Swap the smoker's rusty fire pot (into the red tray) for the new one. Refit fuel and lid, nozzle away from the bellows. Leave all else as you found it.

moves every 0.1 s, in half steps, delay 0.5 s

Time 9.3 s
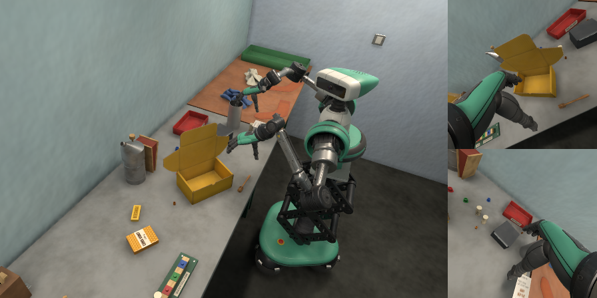C539 R553704592500600501409500541096t515488623i521606624m504606625r487607622l472604602e624674650 L543703492501600501592500460096t515512623i521394624m504394625r487393622l472396602e611710440

hold
R502492499 L502492499
R502476499e509470496 L504476498e486498509
R502456499501500502500e515446495 L504458498501500502500e482490513
R502444499e518436492 L502446499e482474513
R504454500e515448493 L504454498e485470511
R500460500e510454493 L499460498e485472511
R496472502499500498500e509460496 L496470500e489482514
R496490502e506472499 L496488502499498498500e492496515
R498500501 Le494504511
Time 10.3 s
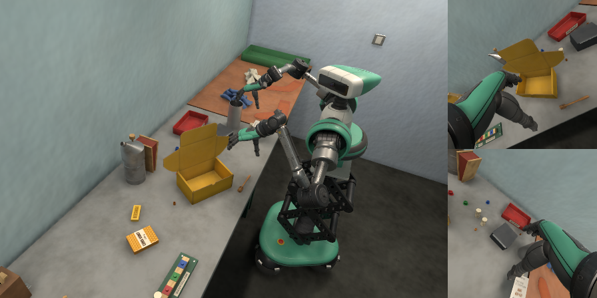C539 R553698592499600501409499540096t515488623i521606624m504606625r487607622l472604602e625668650 L543697492500600501591501459096t515512623i521394624m504394625r487393622l472396602e609709442

hold
L500500500
hold
R501498502
R497496508 L499496507
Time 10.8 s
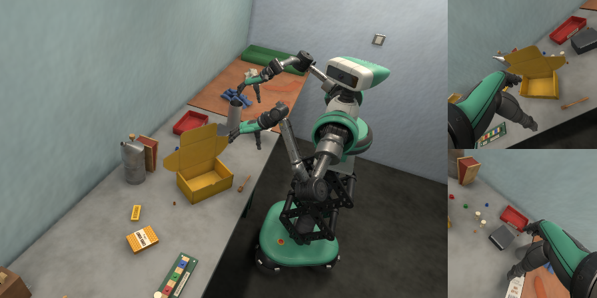C539 R553690592500600501409500540096t515488623i521606624m504606625r487607622l472604602e628657648 L543689493501600501592500460096t515512623i521394624m504394625r487393622l472396602e606703445

R493492519 L498492519
R486486537 L493488541500496500500
R480480556498502501500 L487484561500494500500
R472476573 L482478579498492501500
R466472584498504501500 L480474591499492503500
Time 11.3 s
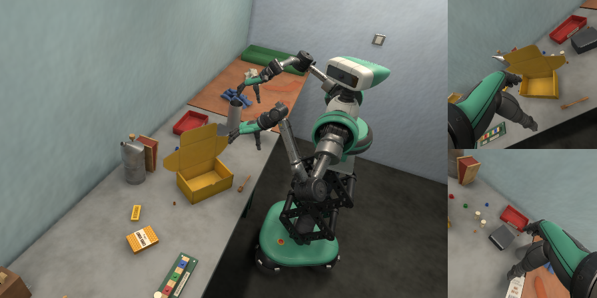C539 R553691592500600501409500540096t515488623i521606624m504606625r487607622l472604602e628657648 L543689493501600501592500460096t515512623i521394624m504394625r487393622l472396602e605704446

R466470589 L480472595501490502500
R468470588 L481474593503490501500e512324525
R471474580501502502500 L483476587503492501500e500360547
R474478567 L483480578503494501500
R480484547 L487486557503496501500
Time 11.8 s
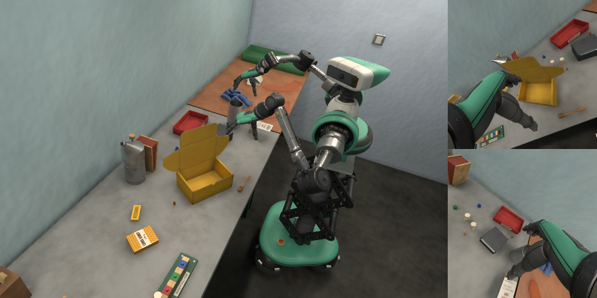C539 R547686605500600500409500541096t515488623i521606624m504606625r487607622l472604602e631657652 L539686507501600499593499464096t515512623i521394624m504394625r487393622l472396602e603689443

R488486530 L490490536
R495494513 L497494517503498501500
R499496503
R502498499500502500500
hold
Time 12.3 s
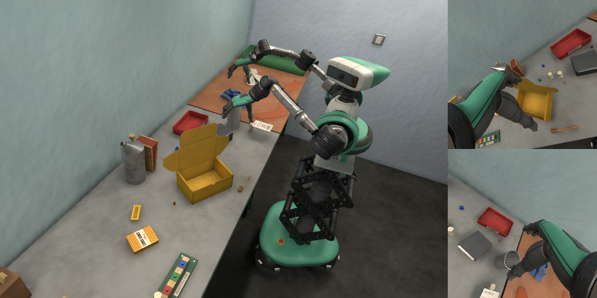C539 R540680626500600500410500543096t515488623i521606624m504606625r487607622l472604602e633657655 L535680528500600499596499471096t515512623i521394624m504394625r487393622l472396602e605649450

R500500500
L500500500 B501503500
B502508501
B503515501
L497502495500500500500 B504522502
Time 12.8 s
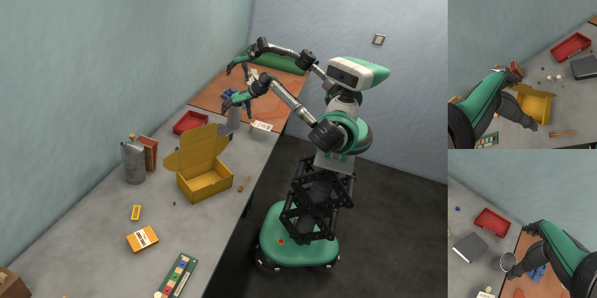C539 R539679628500600500410500544096t515488623i521606624m504606625r487607622l472604602e634657655 L534679532500600500596500472096t515512623i521394624m504394625r487393622l472396602e604644454

L497502493 B505528502
B506534502
B508540502
B509545503
B509549504
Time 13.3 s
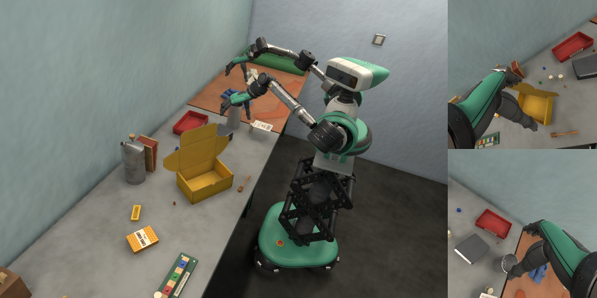C539 R536679626500600500410500544096t515488623i521606624m504606625r487607622l472604602e631657652 L532679529500600500596500472096t515512623i521394624m504394625r487393622l472396602e602644451

B510554504
B511559504
B512562504
B512565505
B513567505
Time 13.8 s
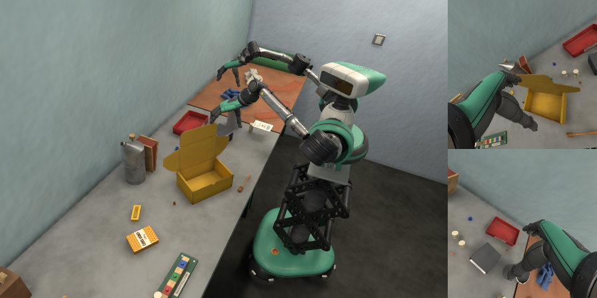C539 R524679607500600500410500543096t515488623i521606624m504606625r487607622l472604602e620657636 L520679510500600500596500473096t515512623i521394624m504394625r487393622l472396602e592644435

B513569505
B513570505
B513571505
B514571505
B514570505
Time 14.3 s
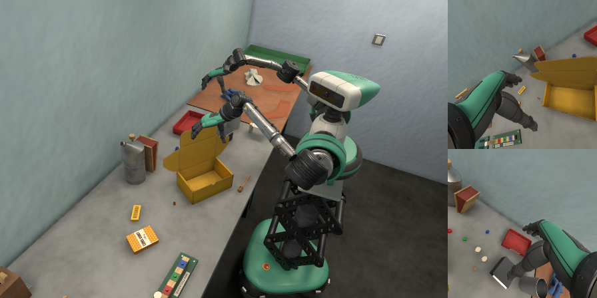C539 R504679577500600500409500541096t515488623i521606624m504606625r487607622l472604602e601657609 L502679481500600500597500475096t515512623i521394624m504394625r487393622l472396602e576644408

B513568505
B512566504
B512564504
B512561504
B511557504
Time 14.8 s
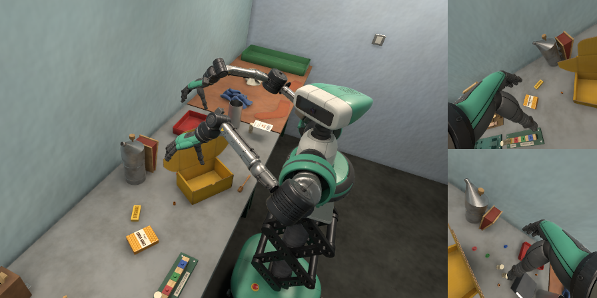C539 R483679543500600500408500540096t515488623i521606624m504606625r487607622l472604602e578657577 L482679446500600500597500477096t515512623i521394624m504394625r487393622l472396602e557644375

B510552504
B509547504
B508542503
B507537502
B506532502
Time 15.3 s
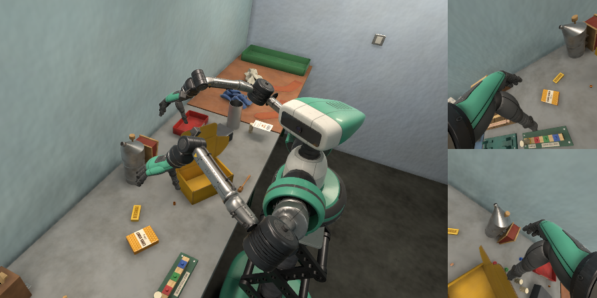C539 R463679512500600500408500538096t515488623i521606624m504606625r487607622l472604602e558657547 L465679415500600500598500478096t515512623i521394624m504394625r487393622l472396602e541644345

B505526502
B504519502
B503512501
hold
hold
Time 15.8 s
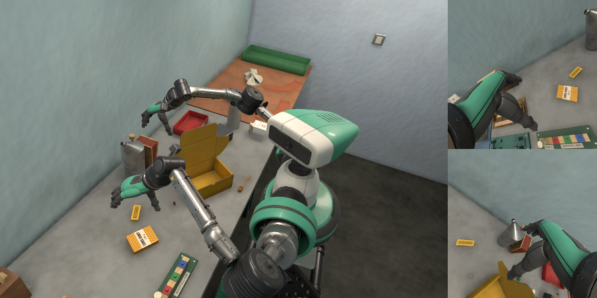C539 R451679490500600500407500537096t515488623i521606624m504606625r487607622l472604602e544657525 L453679393500600500598500479096t515512623i521394624m504394625r487393622l472396602e529644323

hold
hold
hold
hold
hold
